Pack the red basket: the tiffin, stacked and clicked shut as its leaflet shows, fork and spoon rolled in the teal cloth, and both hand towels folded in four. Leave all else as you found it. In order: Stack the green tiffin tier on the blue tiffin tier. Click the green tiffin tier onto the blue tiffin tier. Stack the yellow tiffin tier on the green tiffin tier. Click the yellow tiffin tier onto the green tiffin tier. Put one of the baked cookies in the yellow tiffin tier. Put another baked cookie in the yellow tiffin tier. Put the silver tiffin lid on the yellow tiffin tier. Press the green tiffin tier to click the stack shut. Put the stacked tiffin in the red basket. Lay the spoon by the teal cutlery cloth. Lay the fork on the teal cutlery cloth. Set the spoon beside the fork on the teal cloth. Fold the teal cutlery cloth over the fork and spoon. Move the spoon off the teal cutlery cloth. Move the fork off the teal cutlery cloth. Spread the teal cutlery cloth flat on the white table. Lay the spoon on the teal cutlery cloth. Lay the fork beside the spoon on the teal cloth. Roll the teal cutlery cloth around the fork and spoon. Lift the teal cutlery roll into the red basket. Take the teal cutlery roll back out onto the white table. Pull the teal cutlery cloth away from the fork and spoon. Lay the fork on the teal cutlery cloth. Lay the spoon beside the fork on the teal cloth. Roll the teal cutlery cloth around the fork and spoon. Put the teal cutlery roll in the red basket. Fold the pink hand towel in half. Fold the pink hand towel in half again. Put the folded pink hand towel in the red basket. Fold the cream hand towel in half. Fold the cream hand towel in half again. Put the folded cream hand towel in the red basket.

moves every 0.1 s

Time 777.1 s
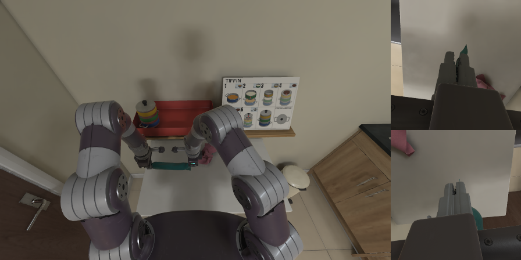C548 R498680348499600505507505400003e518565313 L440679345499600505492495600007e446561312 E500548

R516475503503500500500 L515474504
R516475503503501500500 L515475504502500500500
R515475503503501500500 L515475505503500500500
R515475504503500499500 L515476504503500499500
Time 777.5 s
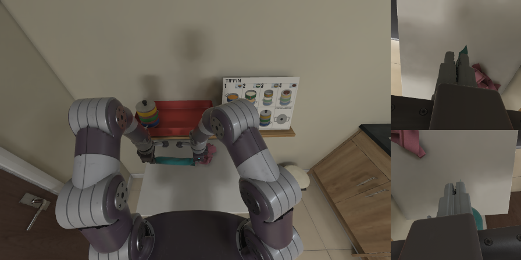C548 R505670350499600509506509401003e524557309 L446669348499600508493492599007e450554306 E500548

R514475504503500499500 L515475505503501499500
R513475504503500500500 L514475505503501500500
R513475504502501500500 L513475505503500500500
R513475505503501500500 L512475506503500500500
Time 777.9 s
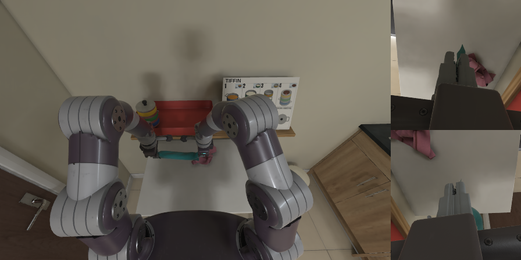C548 R509661352499599513506513401003e529551304 L451660350499599512494488599007e453548300 E500548

R512474506503500500500 L512474507503500500500
R512473506503500500500 L511473508503501500500
R512470507503501500500 L512471509504501500500
R512469508504501500500 L511469510504500500500
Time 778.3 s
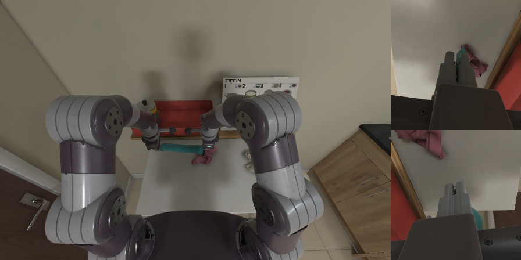C548 R515648355499598517505517402003e534545298 L456647354499598518495482598007e456544294 E500548

R511471509504501499500 L511470510503500500500
R510473510504501499500 L510473512503501500500
R508477512503501500500 L508477514504501500500
R506482513503500500500 L506482515
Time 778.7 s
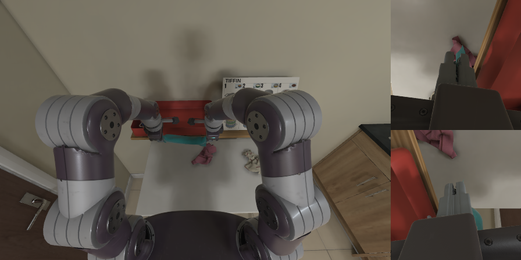C548 R518638359499598522504522403003e538542294 L460637359499598522495478597007e457541291 E500548

R504487516503500500500 L503487517503500500500
R502491519 L502492520
R501494523502500500500 L501495524502500500500
R501496527 L501496526
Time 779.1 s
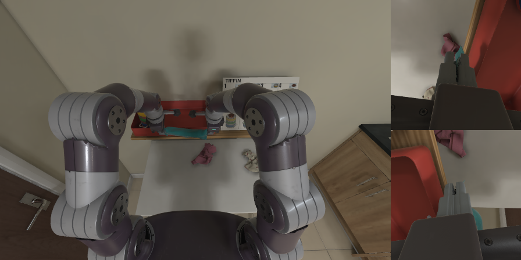C548 R519634368499597524504524403003e538543297 L461633368499597524495475597007e457543295 E500548

R501497524502500500500 L501497523
R501498518 L500498517501500500500
R501498509 L500498508
L500499501
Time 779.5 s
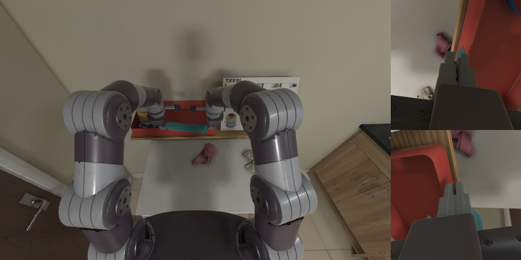C548 R519634375499597525504525403003e537546302 L461633375499597525495475597007e458545299 E500548

hold
L500499498501500500500
R500499499
hold
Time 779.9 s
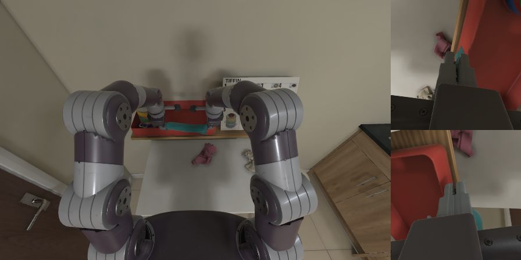C548 R519634376499597526504526404003e537546302 L461633375499597526495474597007e458545300 E500548

hold
hold
hold
R500498498
R499499498
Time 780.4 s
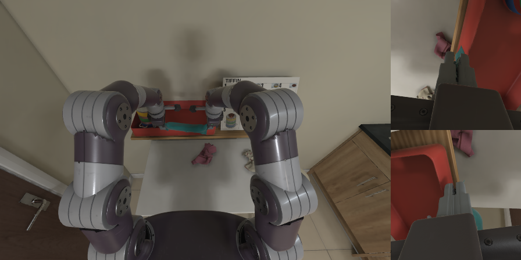C548 R519634376499597526504526404003e537546302 L461633375499597526495474597007e458545300 E500548

hold
hold
hold
R500500502 L500501501
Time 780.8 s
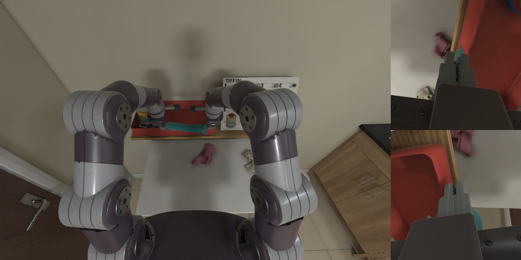C548 R519634376499597526504526403003e537546302 L461633375499597526495474597007e458545300 E500548

R500502505 L500505504
R499505509 L499508509
R499507513501501500500 L499510512
R499507515 L499510513500501499500
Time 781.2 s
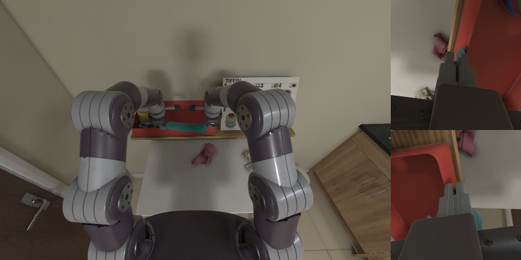C548 R518636379499597526504526403003e536549306 L460636378499597526495474597007e458548304 E500548

R499506515 L499508513
R499504514 L499505514
R500502515 L500503515
R500501516 L500502516
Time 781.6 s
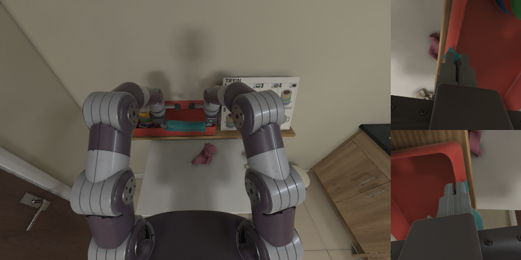C548 R518638386500597526503526404003e535553311 L460639386500597525496475597007e457552309 E500548

R500500517 L500501517
R500500517 L500501517
R500501516 L500501516501500500500
R500503515 L500502515
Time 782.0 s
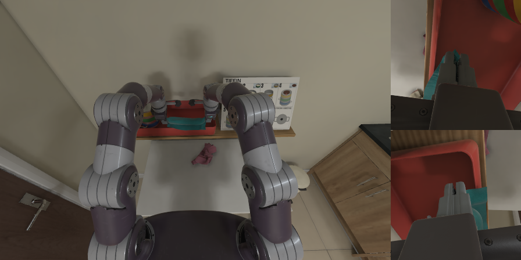C548 R518639393500597526503526404003e535558316 L460640392500597525496475597007e457557315 E500548

R500505513501500500500 L500505513502500500500
R500508513502500500500 L500508512
R501510512 L500510512502500500500
R501511512502500500500 L500512512502500500500
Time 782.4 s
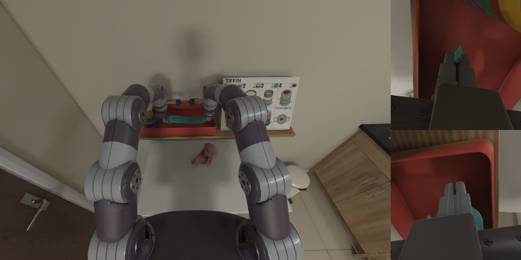C548 R517643400500596527504527404003e534563321 L459644399500596527496473596007e457562319 E500548

R500512512503500500500 L500513512503500500500
R500511512503500500500 L500512512503500500500
R501510512503500500500 L501510512503500500500
R501509513503500500500 L501509512503500500500
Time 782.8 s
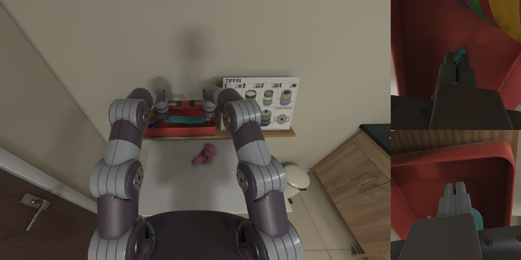C548 R517647405500595530504530405003e534569325 L459649404500596530496470595007e457567323 E500548

R501509514504500500500 L501509513504500500500
R500509514504500500500 L500509514504500500500
R500508513503500500500 L500509513503500500500
R500506510503500500500 L500507510503500500500
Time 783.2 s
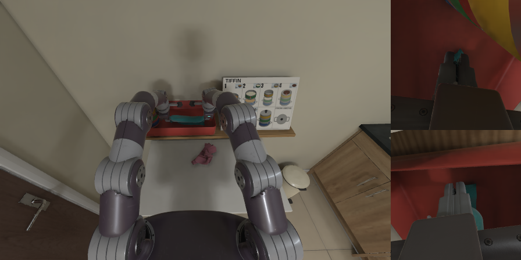C548 R517652412500594534504534406003e533575328 L459653411500594534496466594007e457573327 E500548

R500504507 L500505507
R500501502 L500501503
hold
R501499498501500501500
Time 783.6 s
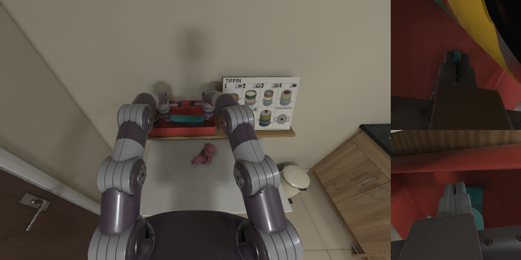C548 R517654414500593536504536407003e533577329 L459655413500594535496465593007e457575328 E500548

hold
hold
hold
hold
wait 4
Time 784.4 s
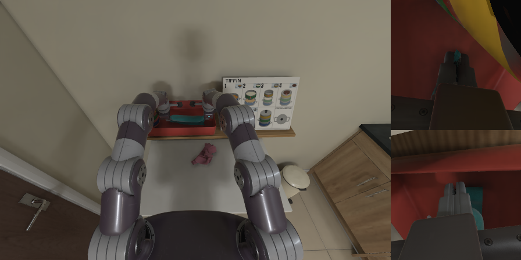C548 R517654414499593536503536407003e533577329 L459655413500593536496464593007e457575328 E500548

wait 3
R500499502501500499500 L500500502502500500500
R500500506502500499500 L500501506503500500500
R499502510504500499500 L500502510504500501500
R499502514505500499500 L500502514505500501500
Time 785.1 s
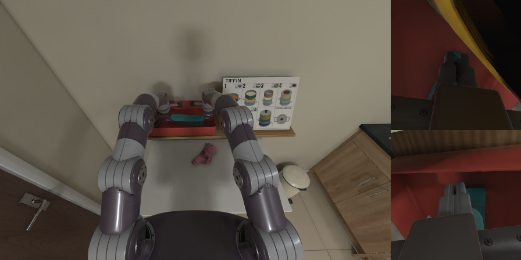C548 R517654417500592538504538408003e533579330 L459656416500592539496461592007e457577329 E500548

R499502515505500499500 L500503515505499500500
R499502515505500499500 L499502515505499500500
R499502515506499499500 L499502515506500500500
R499501515506499499500 L499501515506500500500
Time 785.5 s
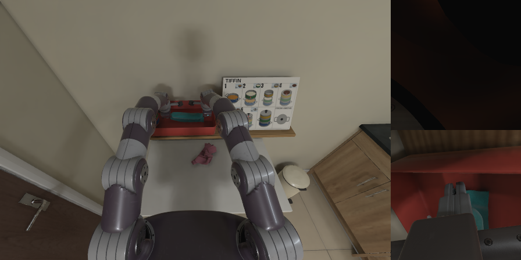C548 R516656424502590545505544411003e532586333 L459657423499589545496455589007e457582331 E500548

R500501515506500499500 L499501515507500500500
R500501515507501499500 L499501515507500500500
R499501515507501498500 L499500516507500500500
R499500515507500498500 L499499515507500500500
